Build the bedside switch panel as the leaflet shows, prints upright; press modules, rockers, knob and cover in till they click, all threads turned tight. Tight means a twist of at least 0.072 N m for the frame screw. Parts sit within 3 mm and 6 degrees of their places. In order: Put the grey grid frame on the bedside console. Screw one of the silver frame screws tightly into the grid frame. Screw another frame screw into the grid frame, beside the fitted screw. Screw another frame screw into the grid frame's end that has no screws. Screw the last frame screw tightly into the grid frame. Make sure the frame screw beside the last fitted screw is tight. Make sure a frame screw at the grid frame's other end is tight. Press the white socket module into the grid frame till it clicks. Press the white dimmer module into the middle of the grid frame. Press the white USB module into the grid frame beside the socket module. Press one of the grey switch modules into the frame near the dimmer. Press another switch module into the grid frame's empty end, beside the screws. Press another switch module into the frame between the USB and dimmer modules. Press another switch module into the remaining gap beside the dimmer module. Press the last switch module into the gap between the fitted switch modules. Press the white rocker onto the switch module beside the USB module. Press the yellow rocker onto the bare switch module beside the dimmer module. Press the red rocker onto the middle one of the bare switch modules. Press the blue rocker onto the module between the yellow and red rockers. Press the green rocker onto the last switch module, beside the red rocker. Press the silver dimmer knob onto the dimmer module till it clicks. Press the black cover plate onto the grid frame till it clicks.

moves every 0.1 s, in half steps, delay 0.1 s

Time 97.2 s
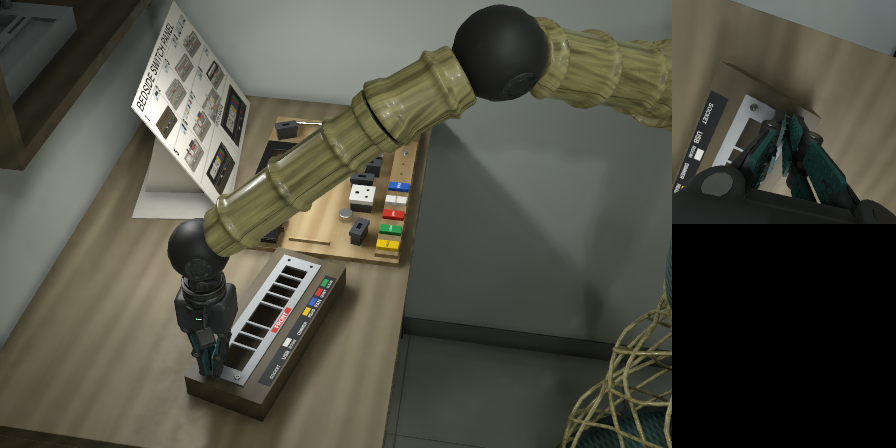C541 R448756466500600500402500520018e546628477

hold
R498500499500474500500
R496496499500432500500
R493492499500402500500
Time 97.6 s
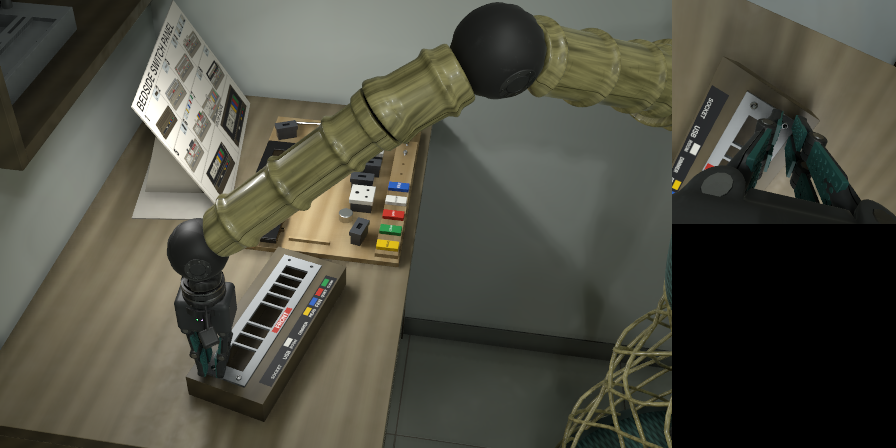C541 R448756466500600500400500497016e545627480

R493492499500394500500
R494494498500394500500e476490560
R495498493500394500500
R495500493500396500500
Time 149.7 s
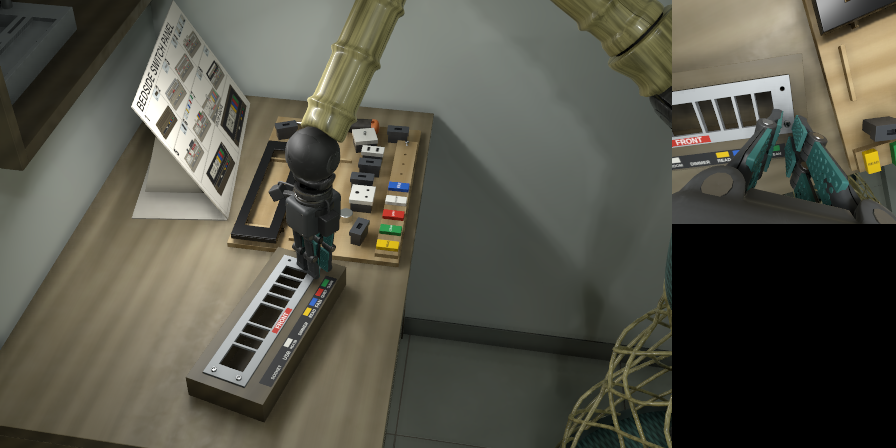C541 R488755519500600500568500573016e547617588

R503504505500416500500e499534537
R502504504500440500500
R502502501500468500500
hold
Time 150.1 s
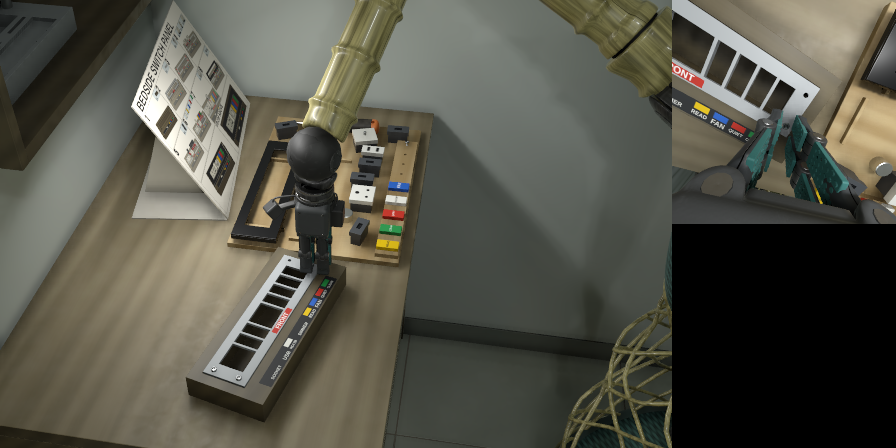C541 R489756521500600500511500599016e546624596

hold
R500500497500500500484
hold
R500500500
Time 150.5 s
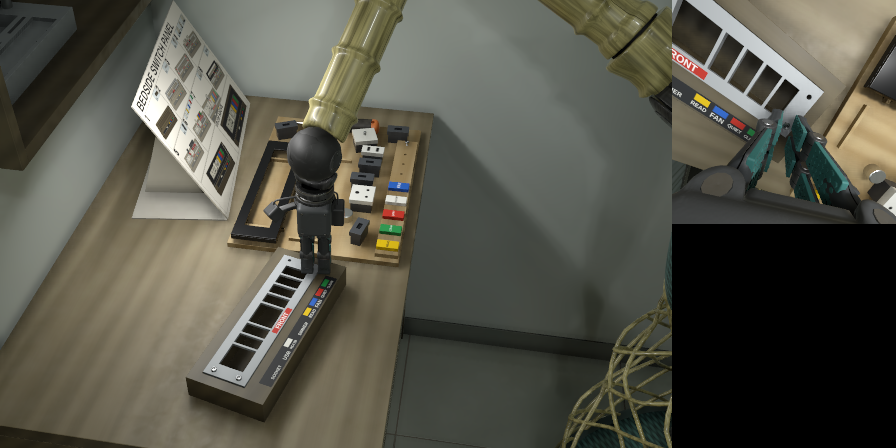C541 R489756521500600500506500600010e546624597

hold
R501500498500508500500
R501500496500546500500
R499502492500586500500e497472462
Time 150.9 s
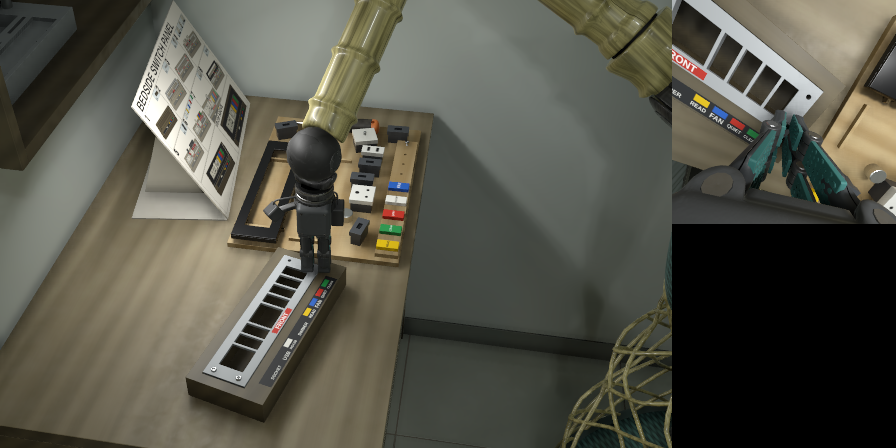C541 R489756521500600500509500600008e546624597

R496504492502604501500
R496504492500608500500e496464446
R495504493500610500500e498464445
R494504495500608500500
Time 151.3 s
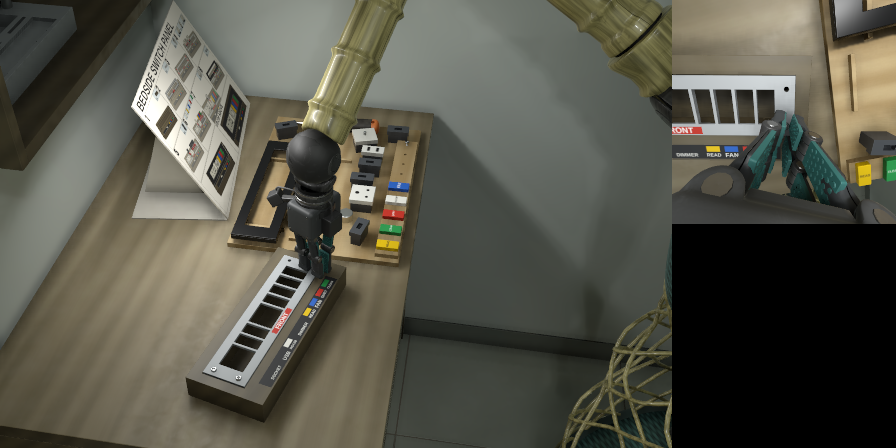C541 R488756519500600500580500561008e546615584

R492504497500608500500
R491504498500608500500
R493504499500608500500
R492504501500608500500e503470428
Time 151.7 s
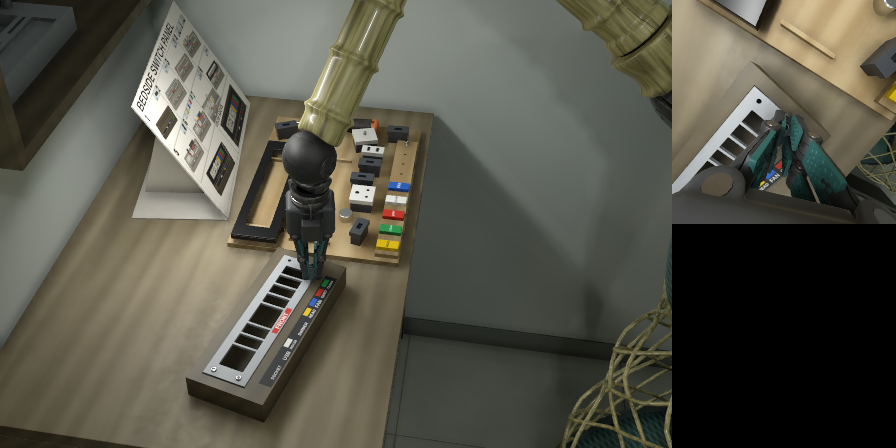C541 R487756519500600500600500493008e546608573

R493504502500608500500
R493504505500608500500
R495504506500608500500
R495504506501608498500
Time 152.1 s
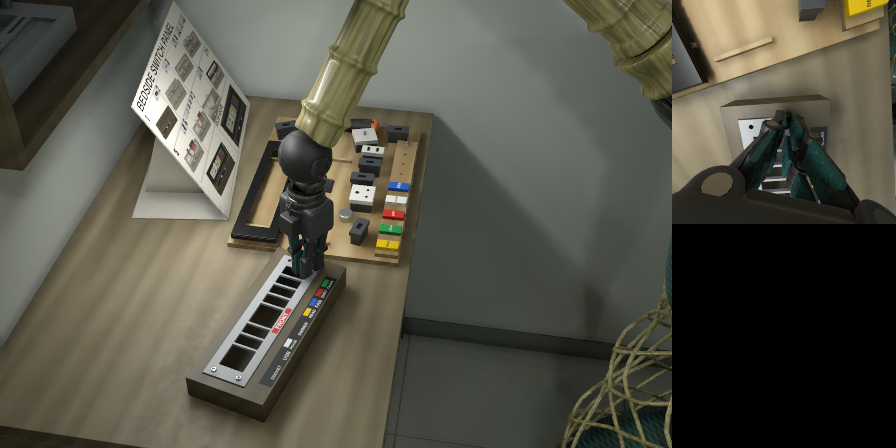C541 R485756520500600499554499416008e547601553

R498504506501606498500
R499504507502608501500e509486428
R502504507502608501500
R502504507501606498500
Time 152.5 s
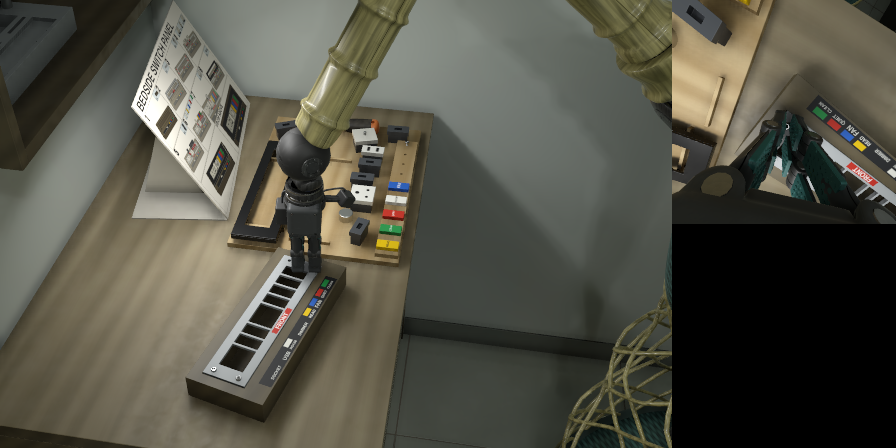C541 R485756521500600499485499401008e549598542

R503504505501606498500
R506504505502608501500
R508504503501610498500
R509504502501606498500
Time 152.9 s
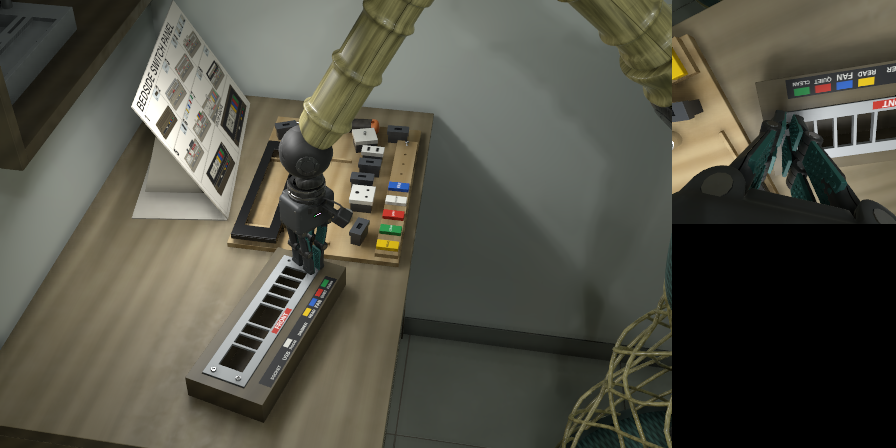C541 R486756523500600499412499452008e551597523

R508504499501608498500
R508504499501608498500e509510423
R508504496501608498500
R508504496500602500500
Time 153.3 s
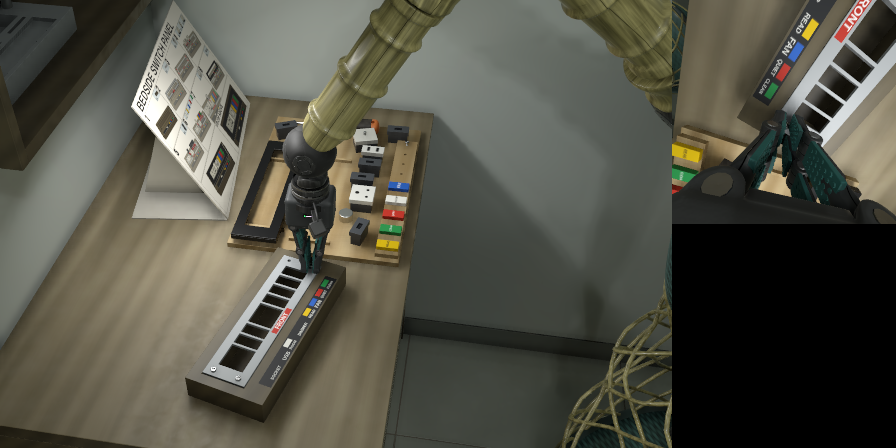C541 R487756523500600499403500523008e553598511

R505502497500582500500
R502502497501560498500
R501500498501534498500
hold
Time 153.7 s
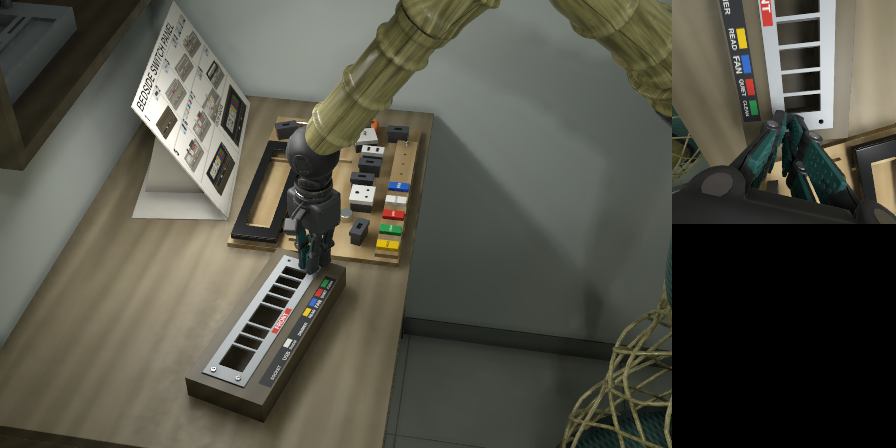C541 R489756522500600500437500578008e555601496

R500502500
hold
R500502500500498500510
R500502500500498500508
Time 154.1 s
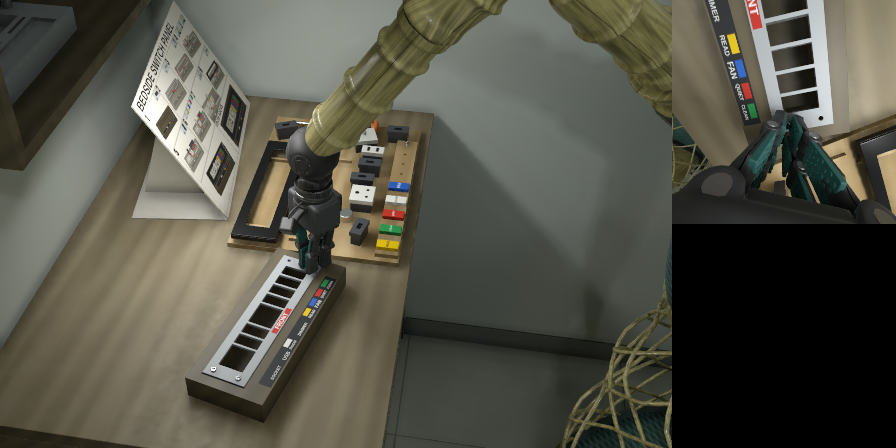C541 R489756522500600500439500579008e555601495

hold
hold
R501502498500492500500
R498496499500454500500
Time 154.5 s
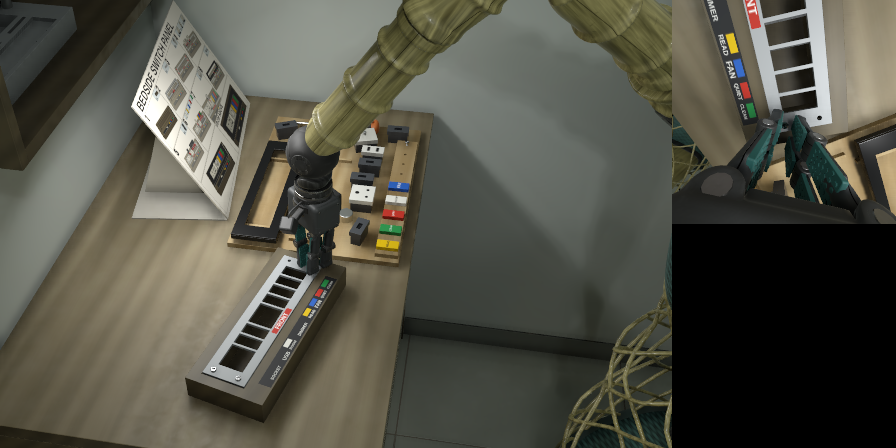C541 R488756523500600500439500579016e555601495

R496492502500412500500
R493492505500394500500
R493494502500392500500
R493496499500394500500
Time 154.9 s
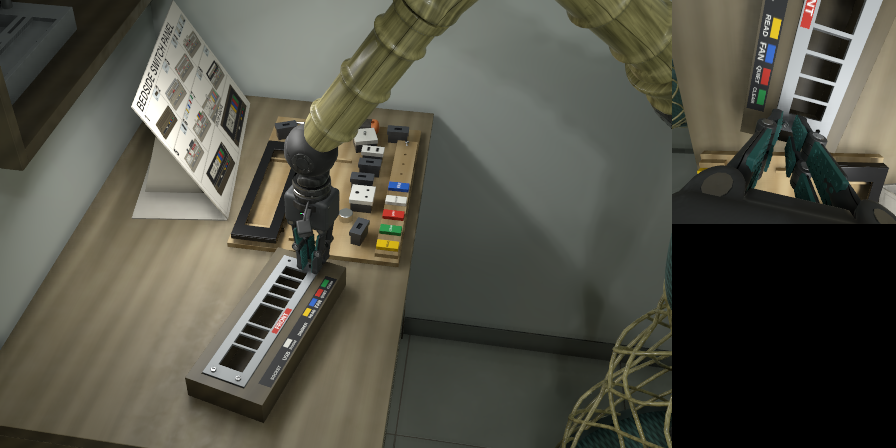C541 R488755523500600500406500535016e554598506

R491498498500394500500
R491500498500392500500e488496580
R494500498500394500500e488498580
R495500493500394500500
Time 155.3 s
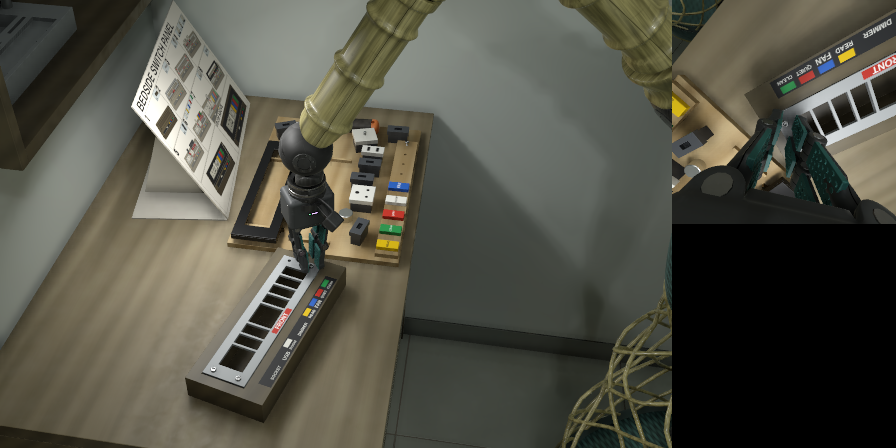C541 R485755523501600500416501446016e551596527

R496500492500394500500
R497500490500394500500
R499498492499394502500
R501498493499394502500
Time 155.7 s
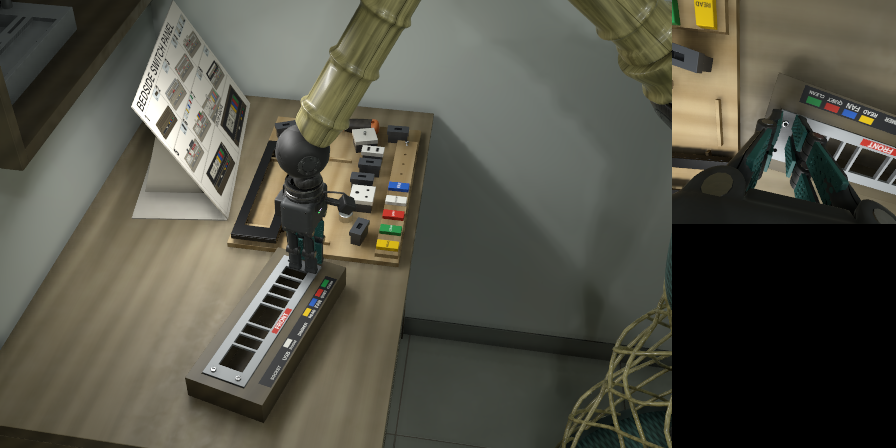C541 R485755521501600500472501404016e549597538

R502500491500392500500e491518577
R502500491500392500500e491522577
R505500494500394500500e492524575
R507500495500394500500e493526573
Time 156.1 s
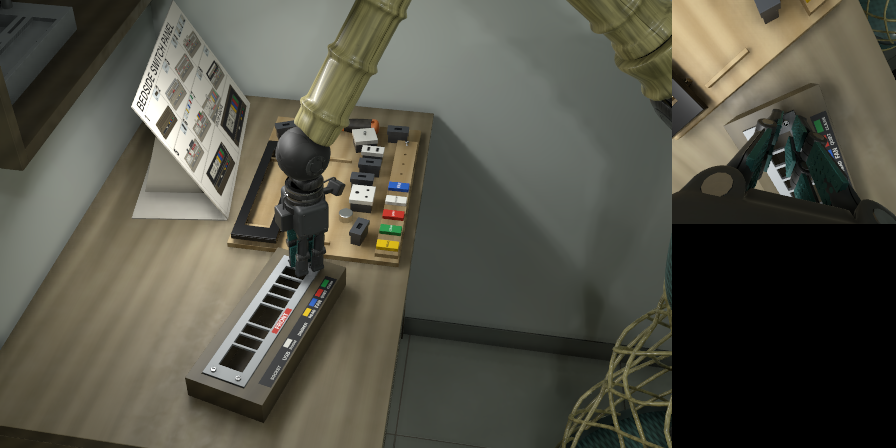C541 R485755519500600500560500420016e548601558

R508500496500394500500e494530572
R508500496500394500500e495532575
R508500496500394500500e496536573
R508500499499394502500e497538572
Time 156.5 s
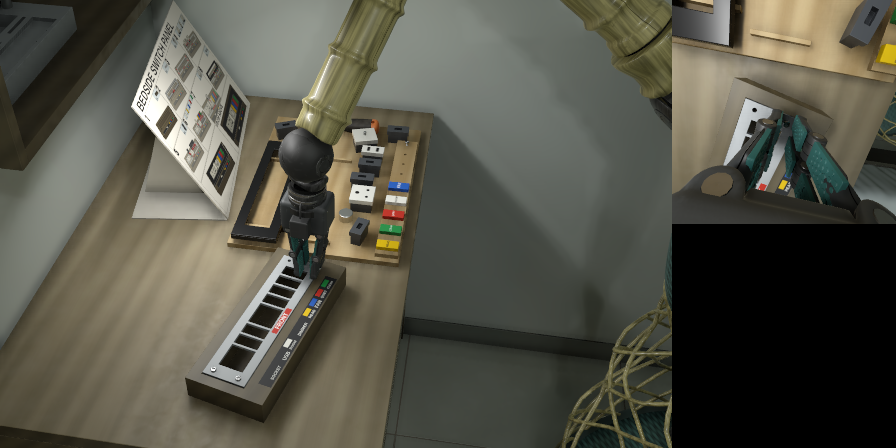C541 R486755518500600500599500489016e546609574

R510502500500394500500
R510500503500392500500
R508502503500394500500e500542564
R505504507500392500500e499546560
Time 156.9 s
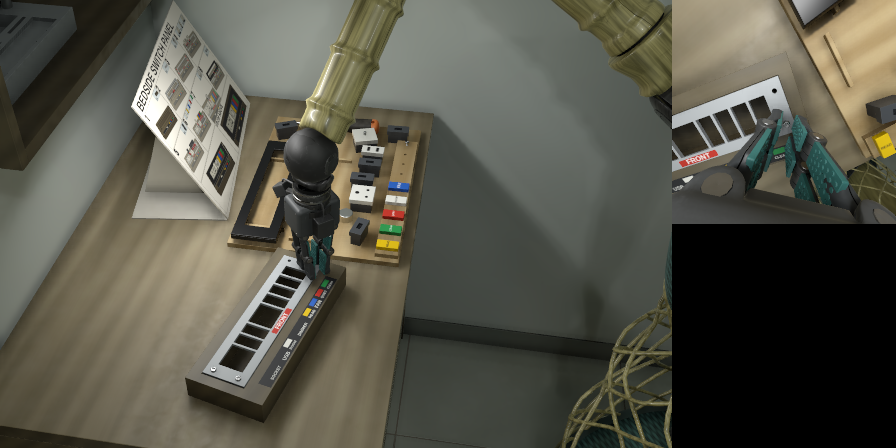C541 R488755519500600500582500557016e546615585

R504506508500396500500e499542550
R503506505500416500500e500534538
R503504502500440500500
R502500501500468500500
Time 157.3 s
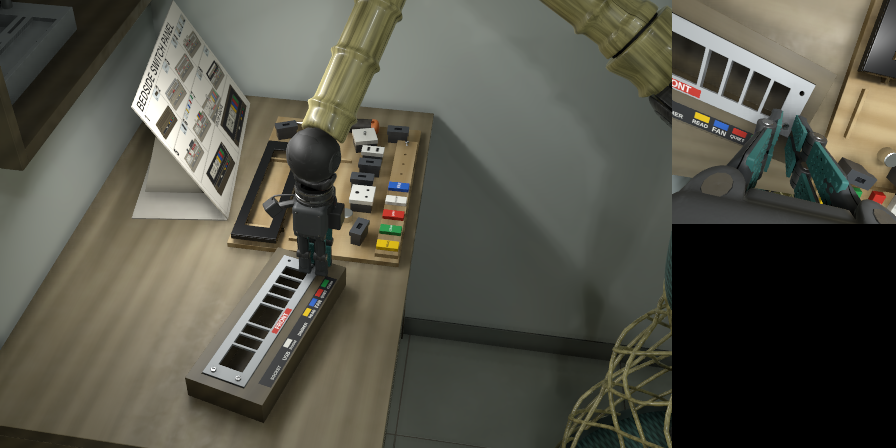C541 R489756520500600500521500598016e546624596

hold
hold
R501500498500500500484
hold
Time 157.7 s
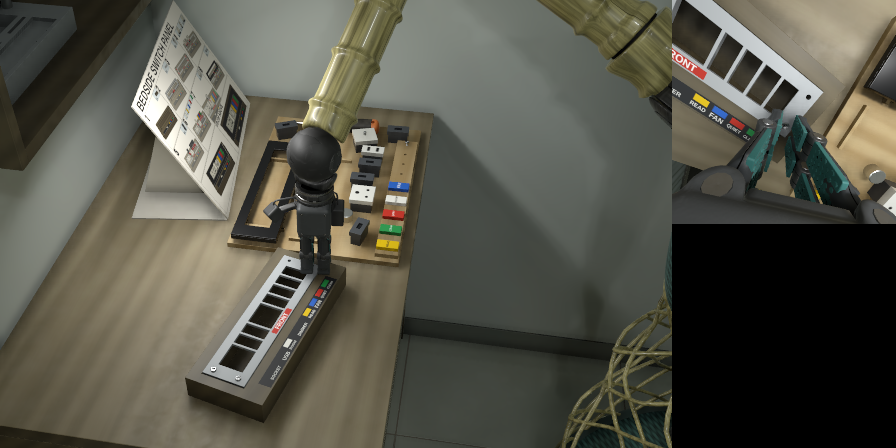C541 R489756521500600500507500600016e546625597

hold
hold
R501500498500508500500
R499502494500546500500
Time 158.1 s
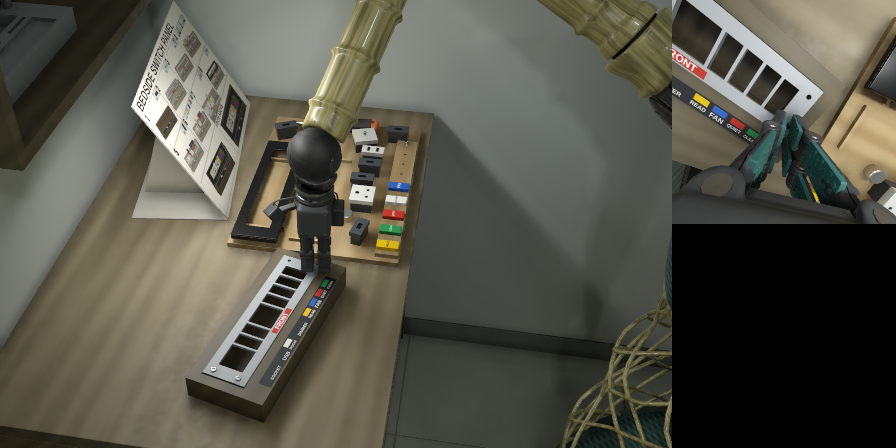C541 R489756520500600500506500600008e546625597

R498502493500586500500e497472465
R496504492500604500500
R495504493500608500500
R494504495500608500500e498464445
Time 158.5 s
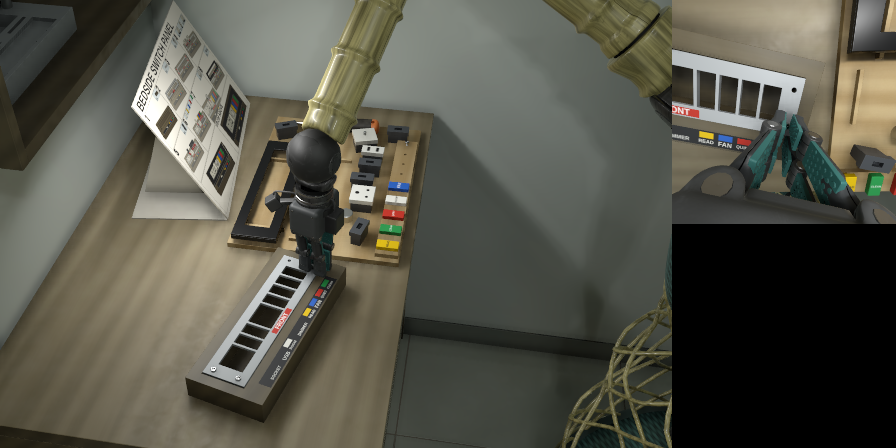C541 R488756519500600500565500576008e546617587

R494504495500610500500e500464442
R492504497500608500500e501462434
R491504498500608500500e500462429
R493504499500608500500e501464427
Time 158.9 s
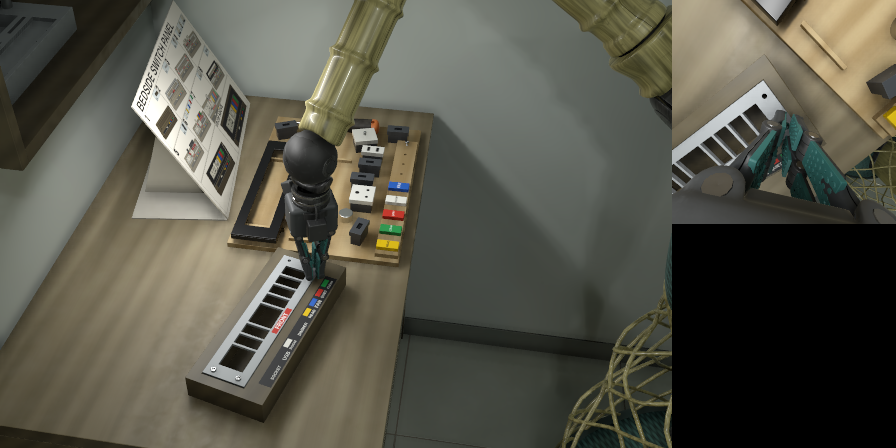C541 R487756519500600500599500513008e546611578

R493504502502608501500
R493504502501606498500
R495504503501608498500
R495502506502610501500e505476422
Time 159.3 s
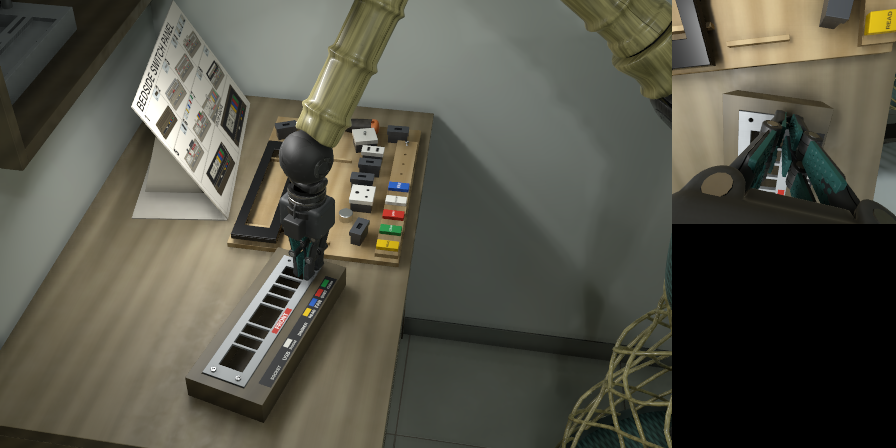C541 R485756519500600499578499437008e547604563

R498502506502608501500e507478424
R498502506500608500500
R499502507501608498500
R502502507503608500500
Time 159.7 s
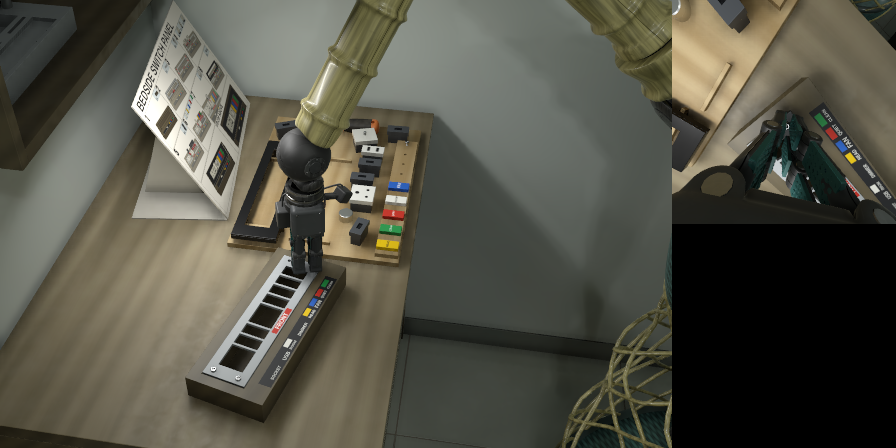C541 R485756521500600499496499400008e548598543

R503502505503608500500
R503502505501606498500
R505502504501608498500e508498432
R508502503500608500500
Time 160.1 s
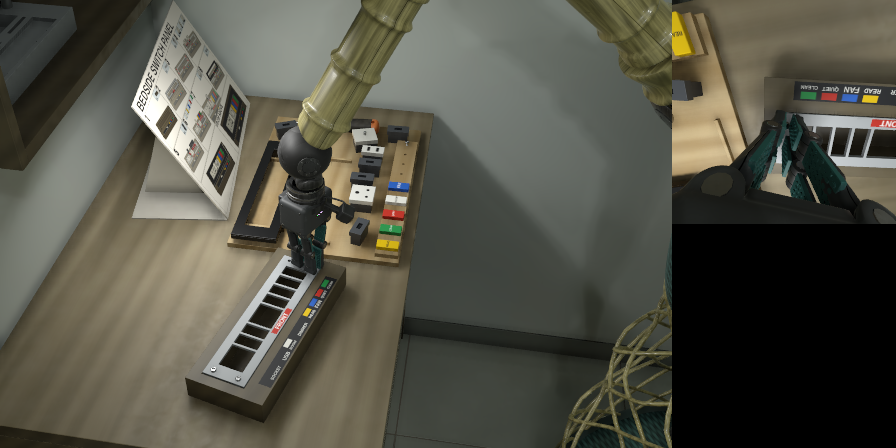C541 R485756522500600499424500435008e550597528

R506502502500608500500
R507502501501606498500
R507502498501606498500
R508502496501608498500
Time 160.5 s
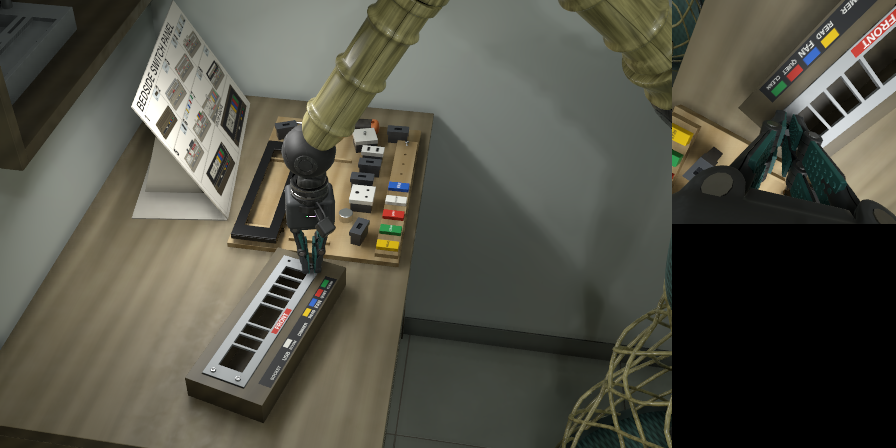C541 R487756523500600499400500501008e552597516

R507502495501604498500
R504502495501584498500
R502500497500560500500
R501500498500532500500
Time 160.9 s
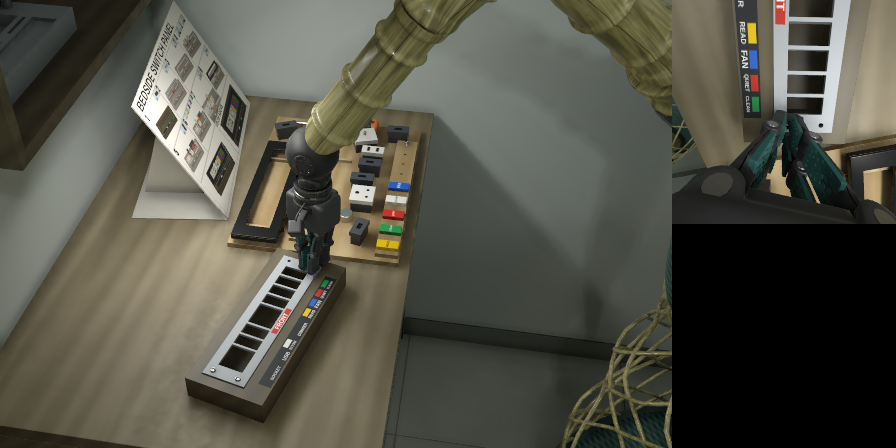C541 R488756522500600500428500569008e554600500

R500500500500510500500
hold
hold
R500500500500500500510
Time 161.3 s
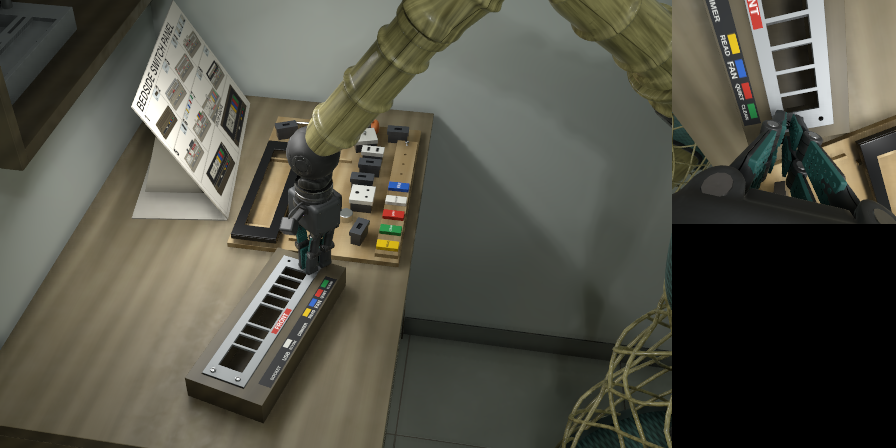C541 R488756522500600499438501579008e555601496

R498500499500500500509
hold
hold
R500500500500474500500
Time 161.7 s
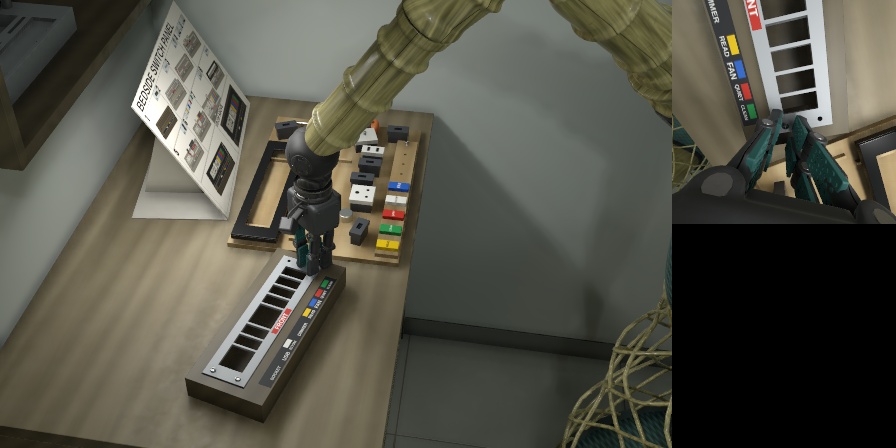C541 R488756522500600500439500579017e555601496

R499494502502432501500
R495492503502402501500
R493492502500392500500e490478584
R492494501500392500500e488484587
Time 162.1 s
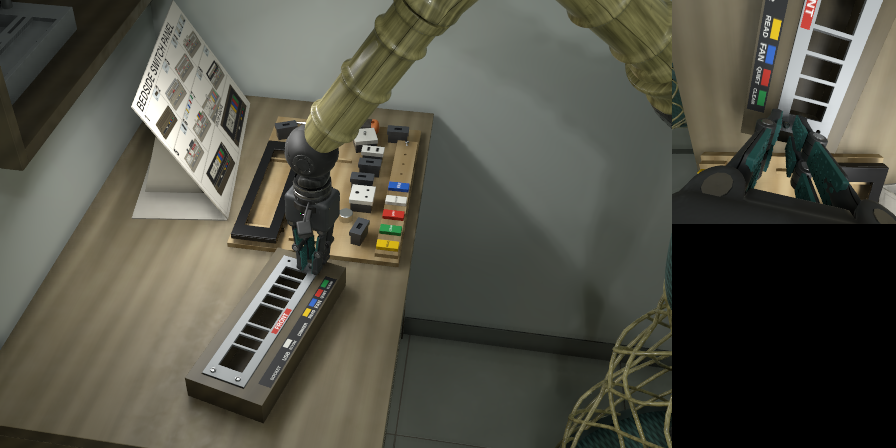C541 R488755523500600500406500535017e554598505

R492498501500394500500
R493500499500394500500
R495500496500392500500
R494500495500394500500
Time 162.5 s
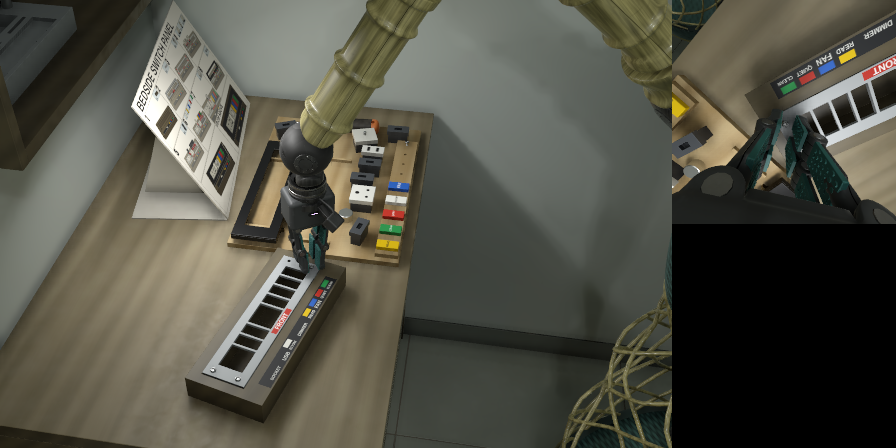C541 R486755522500600500416500446017e551596526

R495500493500394500500
R496498492500396500500e491506572
R496498492500394500500e492510575
R499500492500394500500e491512572
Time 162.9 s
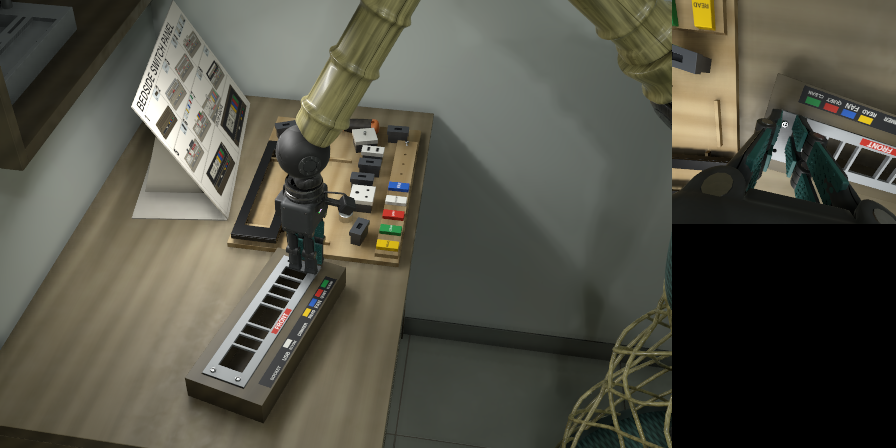C541 R485755521500600500472500404017e550597537

R502500491500394500500
R503500492500392500500
R505500494500394500500
R505500494499394502500
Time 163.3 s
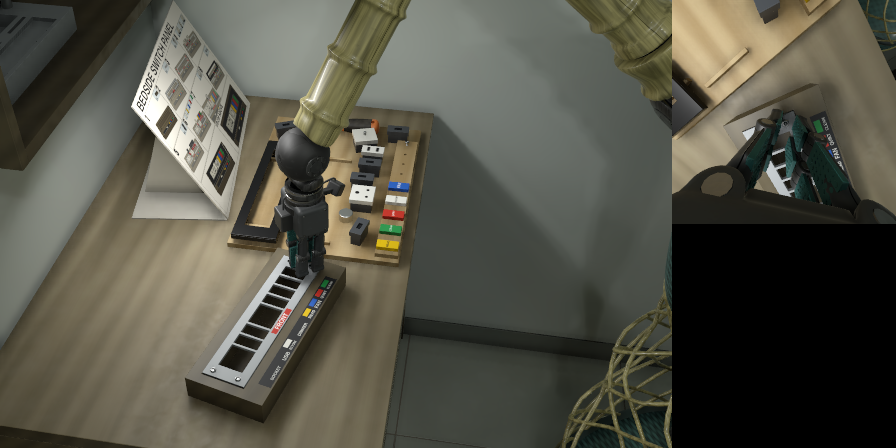C541 R485755519501600500552500414017e548600553

R507500495499394502500e495528578
R508500496500394500500e494534579
R510500497500394500500e495536575
R510500497500394500500e496536570
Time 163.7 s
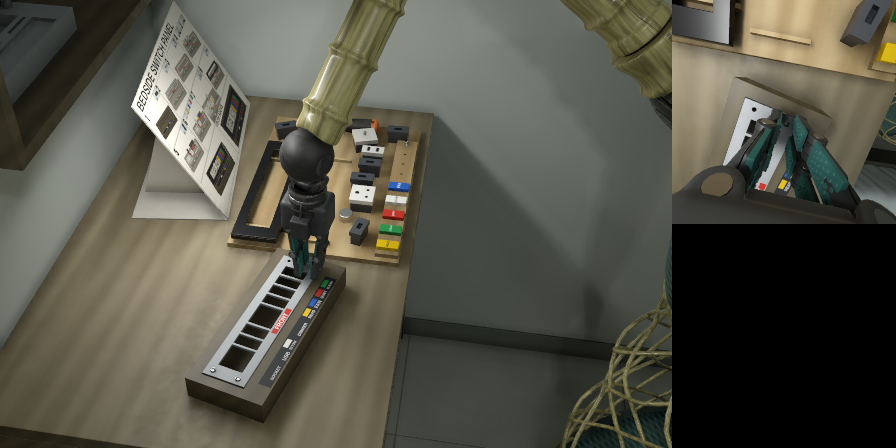C541 R486755518500600500598500479017e547606569

R508500499500394500500e497540569
R509500502500392500500
R509500505500392500500
R506502505500392500500e500542558
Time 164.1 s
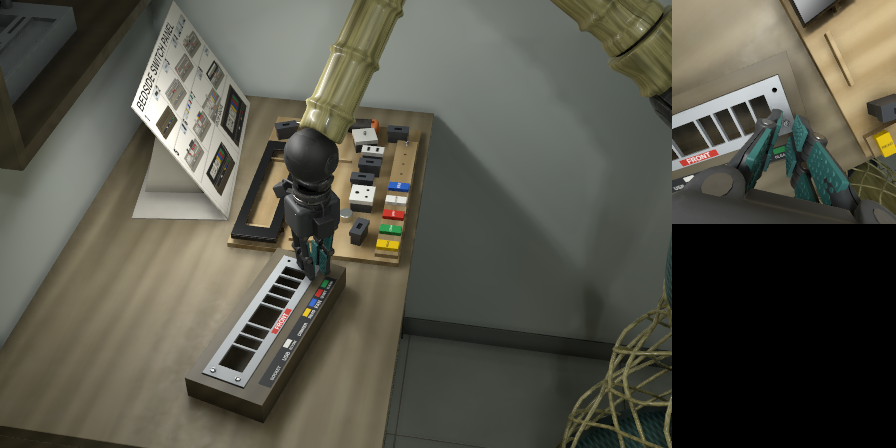C541 R488755519500600500582500558017e546614584

R505504507500394500500e498546554
R503506505500404500500e498540544
R502506504500428500500
R502502501500456500500
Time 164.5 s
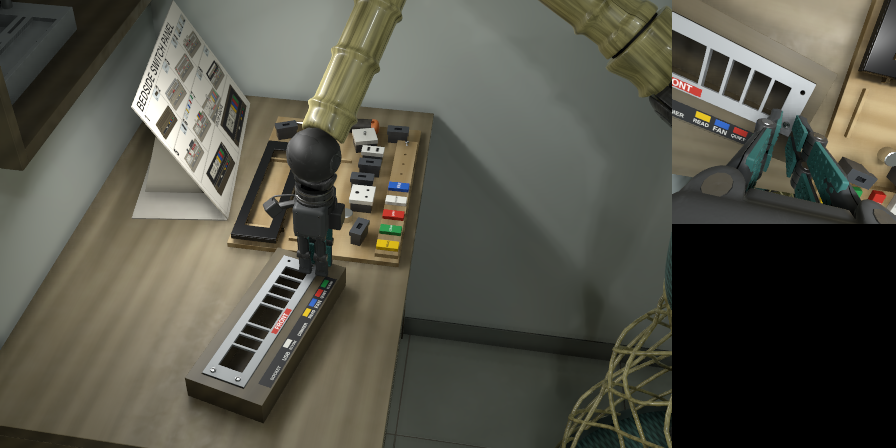C541 R489756520500600500521500598017e546623595

R502500501500480500500
hold
hold
R501500498
R501500498500500500484
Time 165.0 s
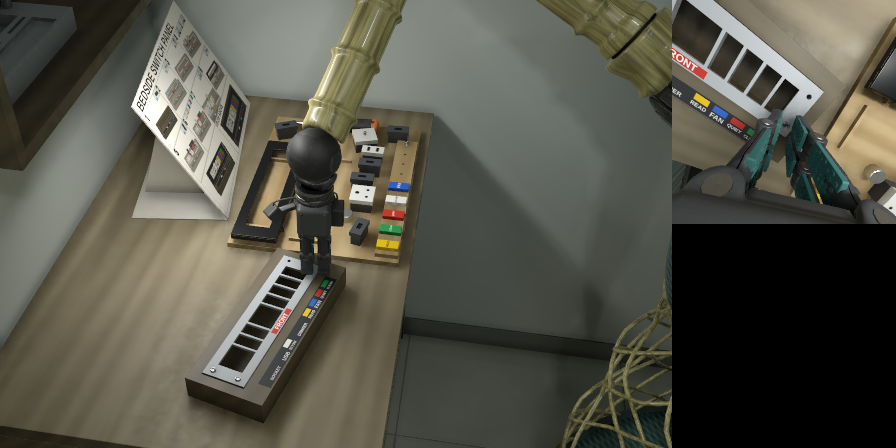C541 R489756520500600500507500600017e546625597

hold
hold
hold
hold
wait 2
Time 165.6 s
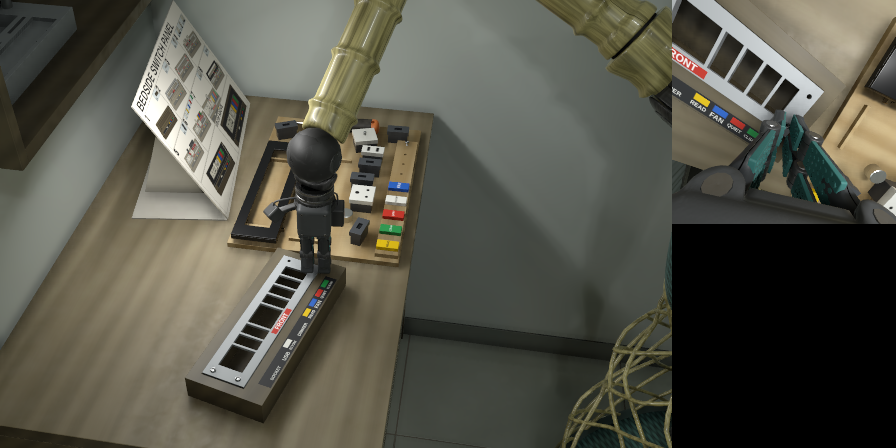C541 R489756520500600500507500600008e546625597

hold
R500500497500526500500
R499502494500568500500e498480473
R496502492500598500500
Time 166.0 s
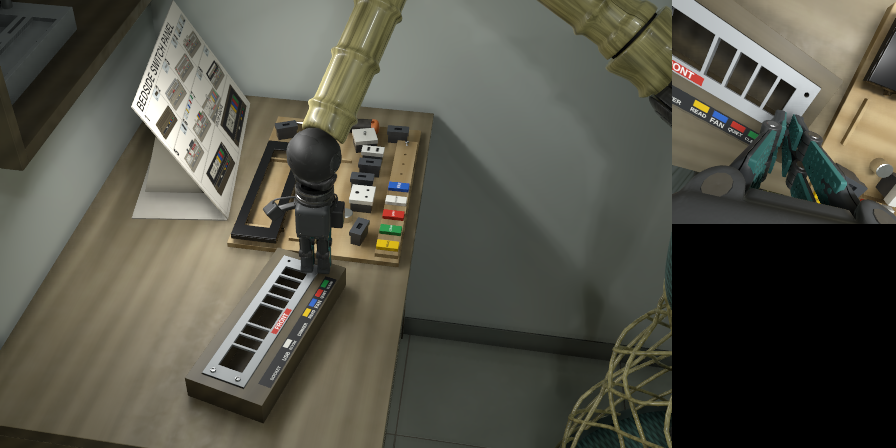C541 R489756520500600500522500598008e546625596

R496504492500608500500e497464452
R495504493500608500500e498464448
R494504495500606500500e497462442
R492504497500608500500e500462436
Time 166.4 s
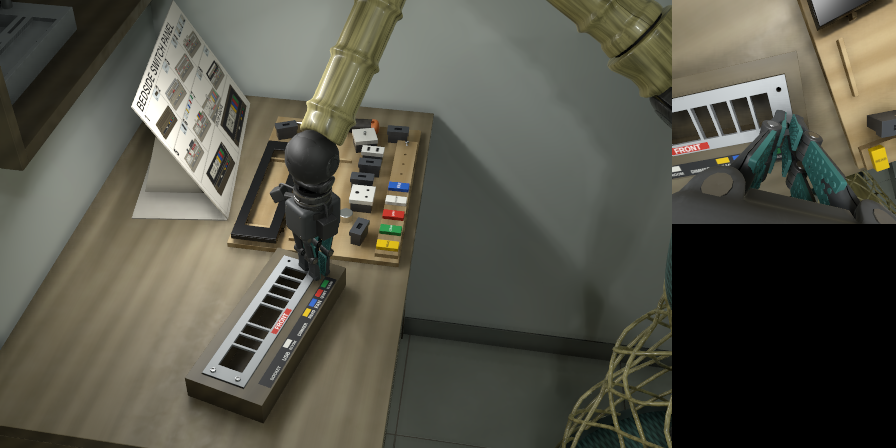C541 R488756519500600500586500552008e546617587

R491504498500608500500e499462433
R491504498502608501500e502464430
R492504501502608501500e503464426
R493504502500608500500
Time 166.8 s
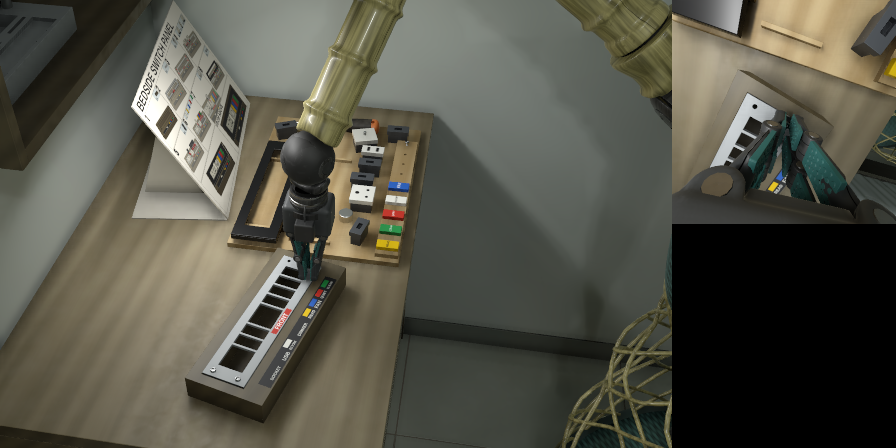C541 R486756518500600500593500463008e546607570

R492502504500608500500
R493502505501608498500
R495502506503608500500
R497502508502606501500
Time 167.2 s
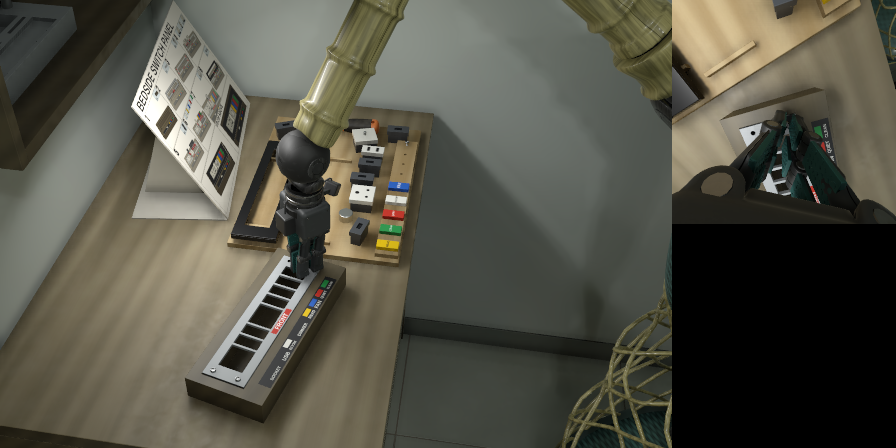C541 R485756520501600500535499407008e547601553

R499502507502606501500
R501502508501608498500e507486427
R502502507501606498500
R503502505501608498500
